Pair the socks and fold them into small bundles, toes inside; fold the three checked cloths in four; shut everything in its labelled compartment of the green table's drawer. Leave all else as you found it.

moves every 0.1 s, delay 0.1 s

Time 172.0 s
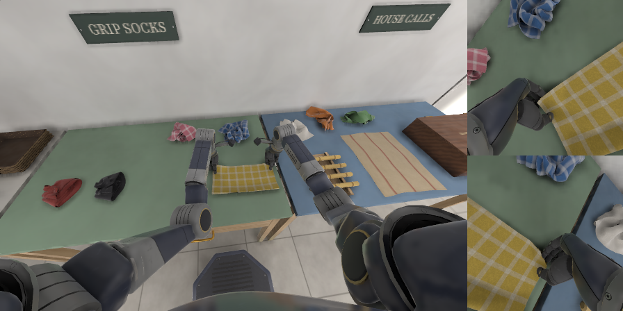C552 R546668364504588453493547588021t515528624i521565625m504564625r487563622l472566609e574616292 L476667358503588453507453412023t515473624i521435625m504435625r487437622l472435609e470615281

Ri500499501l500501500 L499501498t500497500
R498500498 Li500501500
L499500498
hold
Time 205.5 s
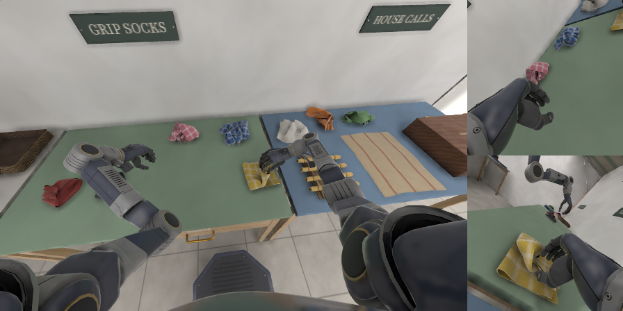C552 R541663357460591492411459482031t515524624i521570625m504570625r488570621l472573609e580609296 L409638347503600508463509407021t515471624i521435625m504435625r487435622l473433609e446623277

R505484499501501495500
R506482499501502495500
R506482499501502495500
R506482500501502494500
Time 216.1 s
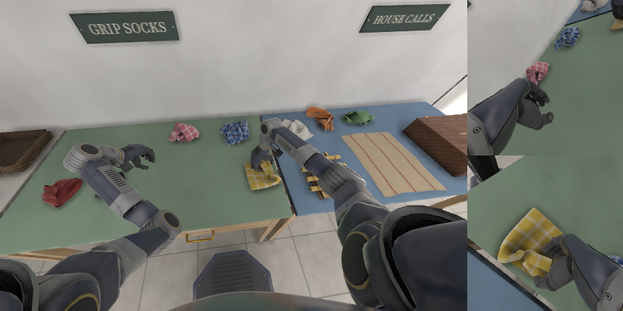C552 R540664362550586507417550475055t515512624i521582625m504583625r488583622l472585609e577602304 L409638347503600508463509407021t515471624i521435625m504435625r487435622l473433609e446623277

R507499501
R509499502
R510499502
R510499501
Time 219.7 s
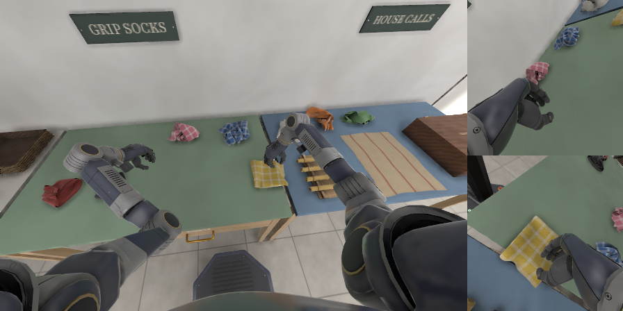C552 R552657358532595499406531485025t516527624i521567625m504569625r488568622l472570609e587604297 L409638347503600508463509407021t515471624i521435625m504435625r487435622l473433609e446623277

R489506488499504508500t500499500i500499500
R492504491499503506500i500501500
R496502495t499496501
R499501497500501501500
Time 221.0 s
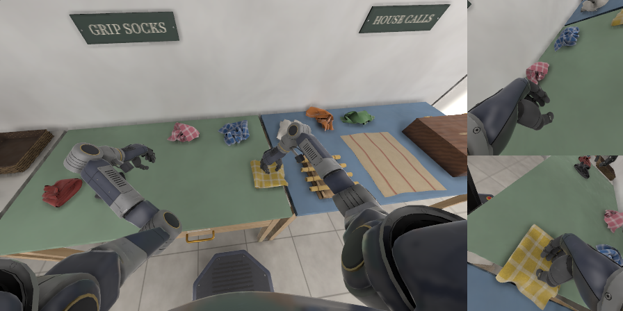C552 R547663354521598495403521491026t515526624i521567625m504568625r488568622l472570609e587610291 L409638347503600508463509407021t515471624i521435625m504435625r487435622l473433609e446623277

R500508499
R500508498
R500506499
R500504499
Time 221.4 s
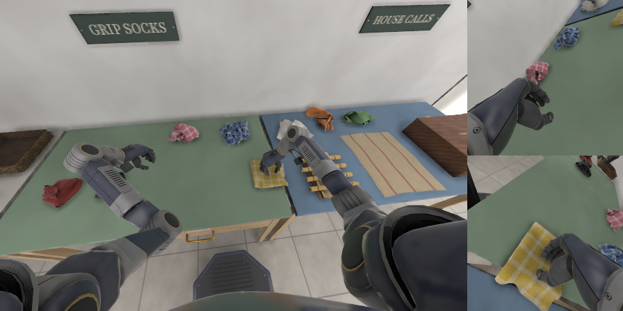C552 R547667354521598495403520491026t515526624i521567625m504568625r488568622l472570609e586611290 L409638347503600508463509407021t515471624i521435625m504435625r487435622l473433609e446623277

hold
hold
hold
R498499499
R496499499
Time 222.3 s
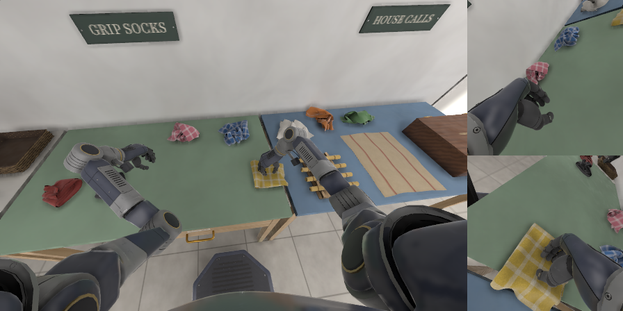C552 R544668354521598495403521491026t515526624i521567625m504568625r488568622l472570609e585611291 L409638347503600508463509407021t515471624i521435625m504435625r487435622l473433609e446623277

R492499499
R491499499
R492499499
R493499499
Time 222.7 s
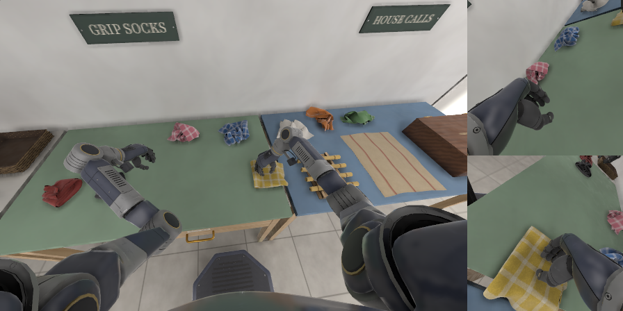C552 R540668354521598495403521491026t515526624i521567625m504568625r488568622l472570609e583611291 L409638347503600508463509407021t515471624i521435625m504435625r487435622l473433609e446623277

R494499499
R495499498
hold
R499500499
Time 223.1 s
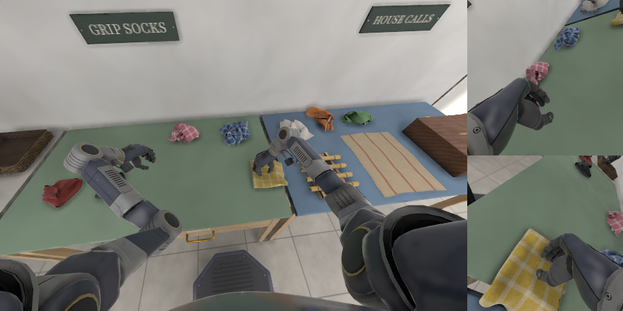C552 R538667354521598495403521491026t515526624i521567625m504568625r488568622l472570609e582612292 L409638347503600508463509407021t515471624i521435625m504435625r487435622l473433609e446623277

hold
hold
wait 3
R500501499
R500502499
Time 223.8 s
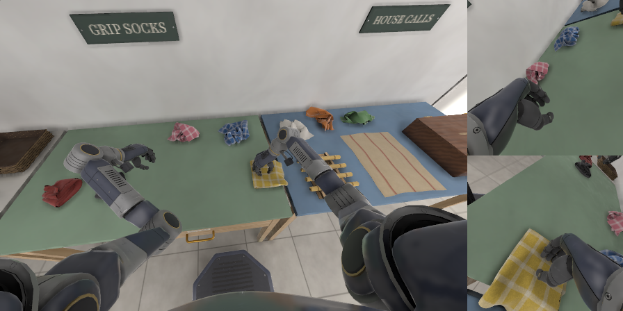C552 R538668354521598495403520491026t515526624i521567625m504568625r488568622l472570609e582612292 L409638347503600508463509407021t515471624i521435625m504435625r487435622l473433609e446623277

hold
hold
hold
R498500499
R496499499
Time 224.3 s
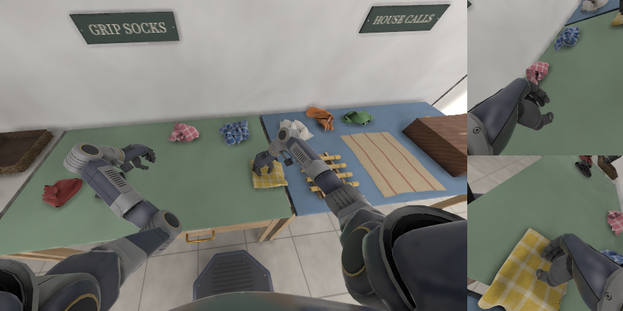C552 R538668354521598495403520491026t515526624i521567625m504567625r488568622l472570609e582612292 L409638347503600508463509407021t515471624i521435625m504435625r487435622l473433609e446623277

R494499498
R493499498m500500501
R492500499
R492500499
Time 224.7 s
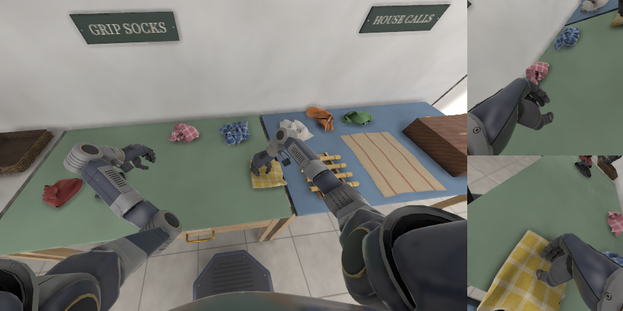C552 R535668354521598495403520491026t515526624i521567625m504567625r488568622l472570609e581612292 L409638347503600508463509407021t515471624i521435625m504435625r487435622l473433609e446623277

R492499499
R492499498
R492500498
R492500499m500501500
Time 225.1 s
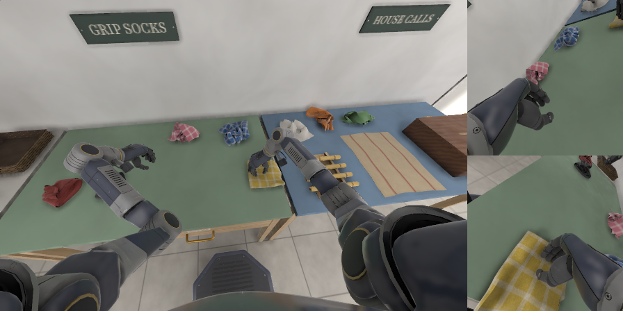C552 R532668353521598495403520491026t515526624i521567625m504566625r488568622l472570609e580612293 L409638347503600508463509407021t515471624i521435625m504435625r487435622l473433609e446623277

R494499499m500502500
R496499499
hold
R499500499
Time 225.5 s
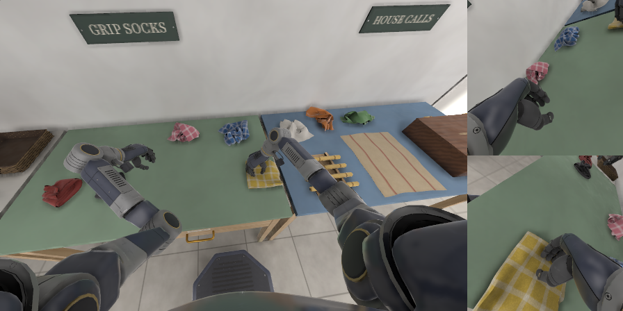C552 R529668353521598495403521491026t515526624i521567625m504567625r488568622l472570609e579612294 L409638347503600508463509407021t515471624i521435625m504435625r487435622l473433609e446623277

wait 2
R500498499t500499500i500502500m500503500r500502500l500502500
R500497499t500490500i500511500m501513500r500510500l500511500
R500495499t500482500i500519500m501522500r500516500l500519500
R500494499t500480500i500520500m500520500r500514501l501517499
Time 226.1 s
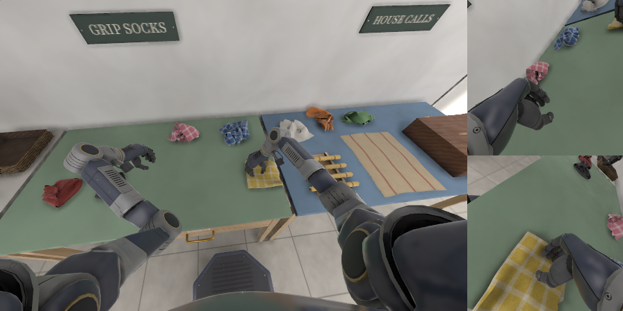C552 R529668353521598495403520491039t515521625i521574625m504575625r488574622l472577610e579612294 L409638347503600508463509407021t515471624i521435625m504435625r487435622l473433609e446623277

R501494499m499511500r500514500e503496504
R501495499l500504499
R501497499500500501500
R500498499500500502500
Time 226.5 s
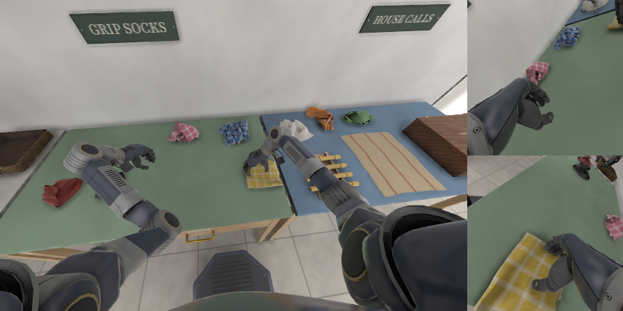C552 R529665353521598495403520491071t515504625i521590625m504590625r488590622l473590609e580611294 L409638347503600508463509407021t515471624i521435625m504435625r487435622l473433609e446623277

R501498499500500504500
R502499499500500506500
R503500499500501506500
R504500499501501506500
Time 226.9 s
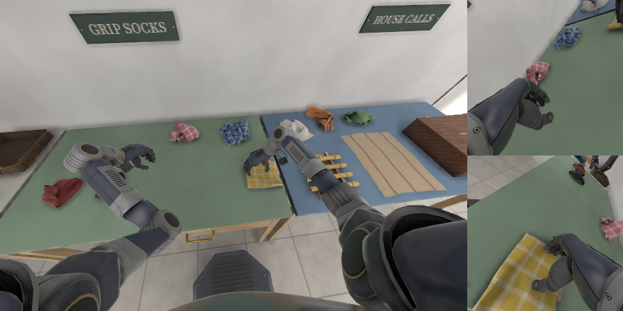C552 R530665353514599495401514491072t515503624i521590625m504591625r487591622l472592608e580612293 L409638347503600508463509407021t515471624i521435625m504435625r487435622l473433609e446623277

R505499499501500506500
R505499499500500506500
R505500500500501506500
R505500499501501506500
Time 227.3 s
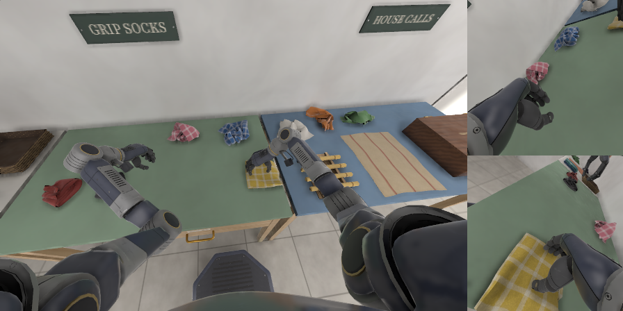C552 R531665354505600496400505492072t515503624i521590625m504591625r487591622l472592608e581613290 L409638347503600508463509407021t515471624i521435625m504435625r487435622l473433609e446623277

R504500499501500505500
R503500499500500503500
hold
hold
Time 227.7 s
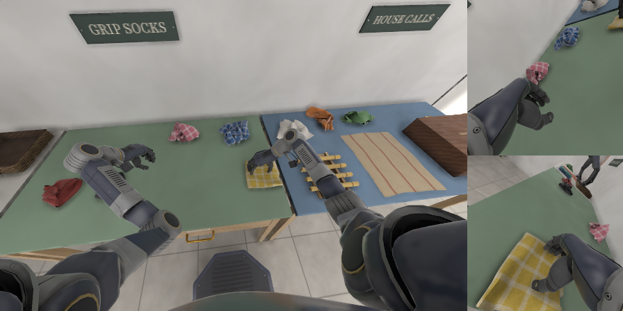C552 R533665354499600496400498492072t515503624i521590625m504591625r488591622l472592608e582615288 L409638347503600508463509407021t515471624i521435625m504435625r487435622l473433609e446623277

R500499499
hold
R500500499
R500504499
R500507499
R500509499
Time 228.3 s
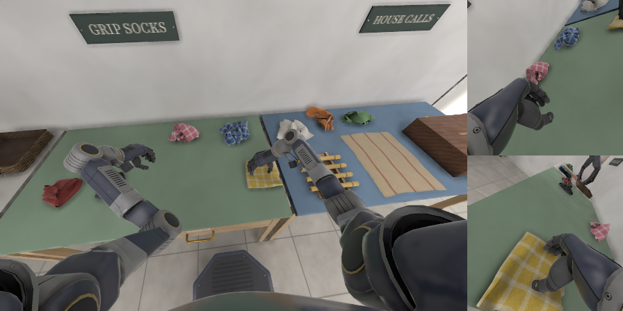C552 R533667354499600496400499492072t515503624i521590625m504591625r488591622l472592608e582615288 L409638347503600508463509407021t515471624i521435625m504435625r487435622l473433609e446623277

R500509499
R500505499
hold
hold
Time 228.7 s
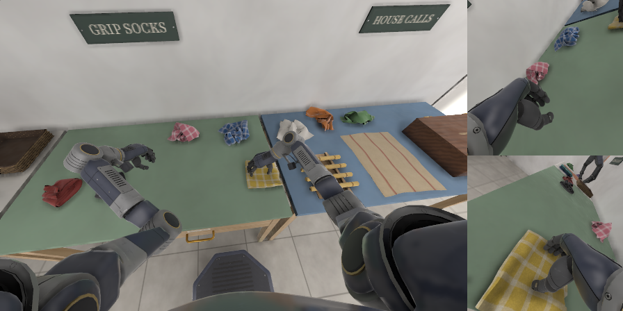C552 R533669354499600496400499492072t515503624i521590625m504591625r488591622l472592608e581615289 L409638347503600508463509407021t515471624i521435625m504435625r487435622l473433609e446623277

hold
R497502496500502501500m501500500
R494502493500505501500
R491502489500507500500t501502500
R489502486499509500500
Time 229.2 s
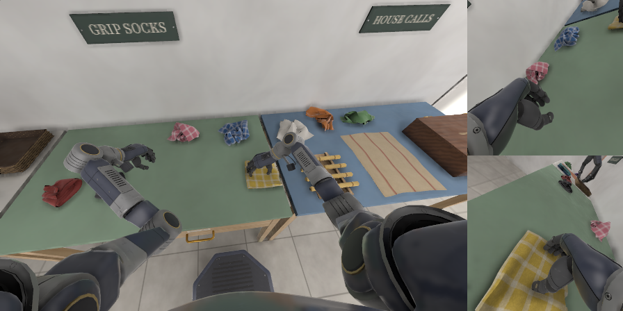C552 R532669353498600497400498496074t513501624i521590625m504590625r488591622l472592608e581617286 L409638347503600508463509407021t515471624i521435625m504435625r487435622l473433609e446623277

R491502485499511501500t503503500
R495502486500512501500e499511478
R498502486500512500500t503503500e499511477
R499502487499512500500t503503501m500500501
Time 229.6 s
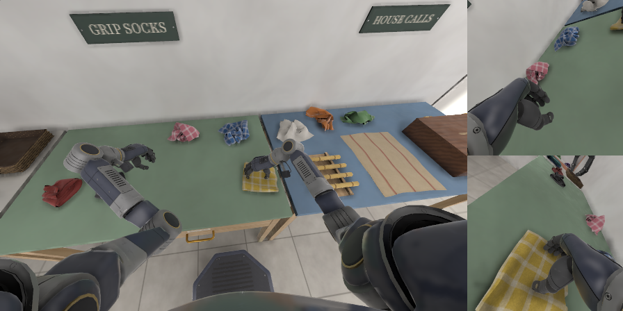C552 R528669348498600497401498511072t514503624i521590625m504590625r488591622l472592608e580622278 L409638347503600508463509407021t515471624i521435625m504435625r487435622l473433609e446623277

R500502487499513501500t503502501
R500502487500513501500
R500502487500513500500t503501500
R500502487499513500500t504501500m499499500
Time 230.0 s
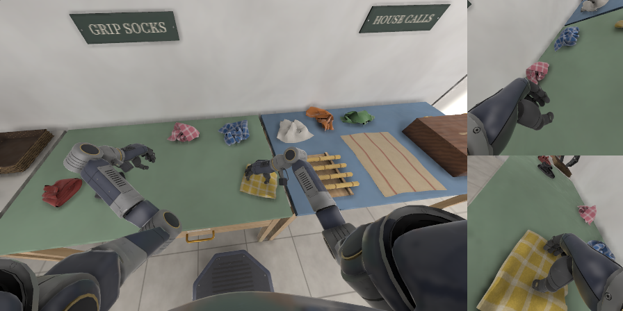C552 R528669343497600498405498530071t514504624i521590625m504591626r488591622l472592608e577627267 L409638347503600508463509407021t515471624i521435625m504435625r487435622l473433609e446623277

R500502487499513501500t504500500
R500502488499513500500
R500502488500513500500t503499500
R500502488500513500500
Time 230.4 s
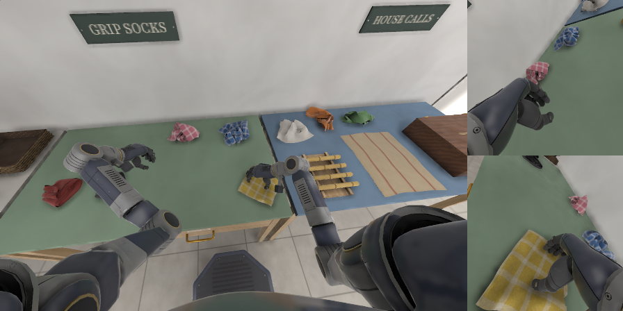C552 R528669339497600498412498548071t516505624i521590625m503591626r488591622l472592608e569631256 L409638348503600508463509407021t515471624i521435625m504435625r487435622l473433609e446623277

R500502488499513500500t502499500m501498499
R501502488499513500500
R501502488500513500500t501499501
R501501489500513500500
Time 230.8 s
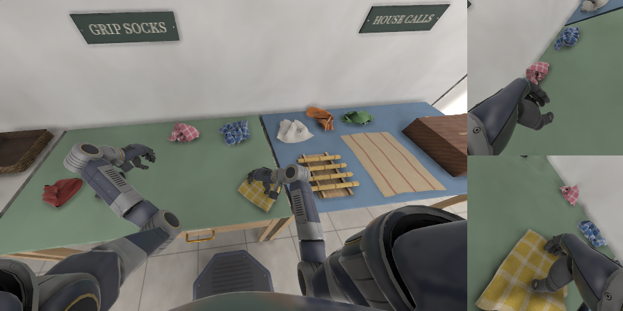C552 R529669335497600498423498564071t516504624i521590625m504590625r488591622l472592608e553634246 L409638348503600508463509407021t515471624i521435625m504435625r487435622l473433609e446623277

R501501489500513500500
R501502489500513501500t501499500m500501501e451489487
R501502489500513501500t501498500i500499500m500500501r500497500l500498501
R501502489500513500500t501503500i500497500m500498500r500493500l500494501
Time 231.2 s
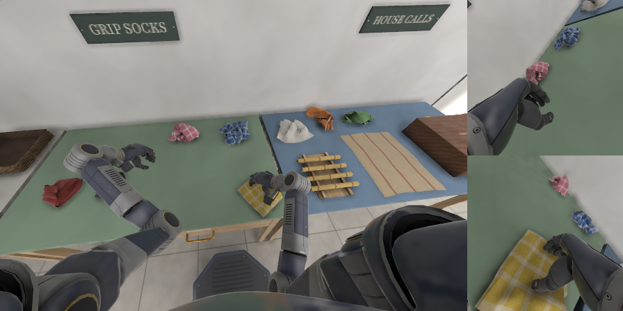C552 R529669330496600499437498578071t515503625i521590625m504590625r488591622l472592608e531631240 L409638348503600508463509407021t515471624i521435625m504435625r487435622l473433609e446623277

R501502488500513500500t501508500i500494500m500496499
R502502488500513500500t501508500
R502502489500513500500i500496500m500497500r500497500l500497500
R502502489500513500500i500497500m500496501r500495500l500495500
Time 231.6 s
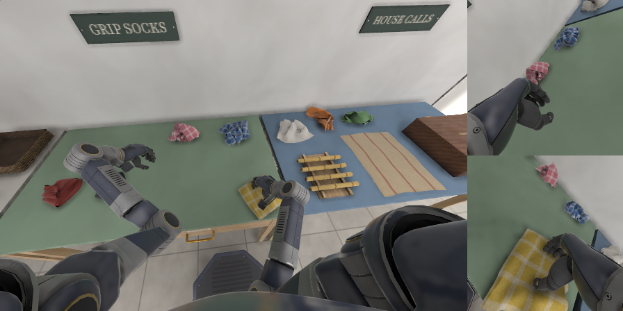C552 R529669326496600500453499588061t513510625i521585625m504587625r488584622l472586609e518625234 L409638348503600508463509407021t515471624i521435625m504435625r487435622l473433609e446623277

R502502489500513501500t502500500i500497500m500496501r500494500l500494500e474481490
R502502489500513501500i500497500m500496500r500494500l500495500
R502502489500513500500t501499500i500497500m500496500r500495500l500496500
R502502490500512500500
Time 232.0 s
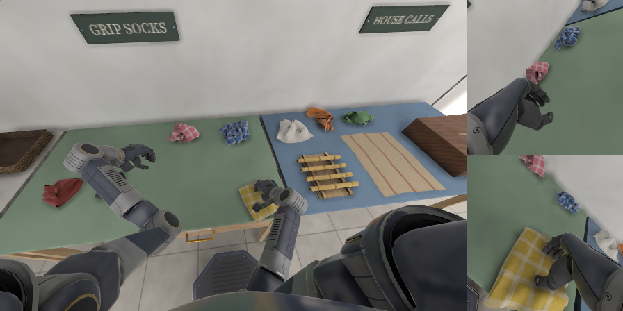C552 R530669322496600500471499596053t514514624i521582625m504583625r488578622l472579609e507618230 L409638348503600508463509407021t515471624i521435625m504435625r487435622l473433609e447623277

R502502491500510500500i500498500m500497500r500497500l500497500
R502502493500508500500t501499500i500498500m500497500
Rr500498500l500498500
Ri500498500m500497500r500498500l500498500
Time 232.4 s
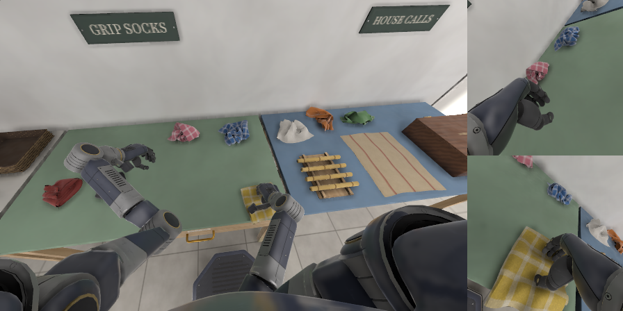C552 R531669319496600501486499599049t514515624i521579625m504579625r488574622l472576609e501611227 L409638348503600508463509407021t515471624i521435625m504435625r487435622l473433609e447623277

Rt501499500r500498500
hold
Rt501500500i500499500m500498500r500499500l500499500
Rr500499500
Ri500499500
